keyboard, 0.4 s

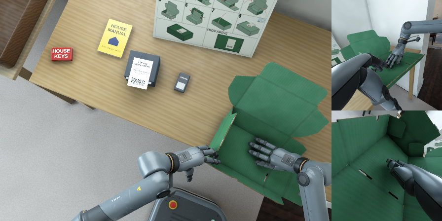R 418 1131 -19, 6 100 -1, -85 6 53, 31, tips 58 103 74, 34 145 94, 6 156 98, -22 144 97. L 127 993 -43, 42 84 -33, -80 17 -58, 96, tips 17 13 122, 29 -105 124, 6 -105 125, -17 -101 122. Base. Camera 1888, 0 99 16, 100 0 0

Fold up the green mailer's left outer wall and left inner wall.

R> x14 index 0 1 -3 middle 0 -1 1 L> d16 r9 w14 i5 e6 j13 middle 0 -1 0 ring -1 -4 -1 B 0 0 -0.1
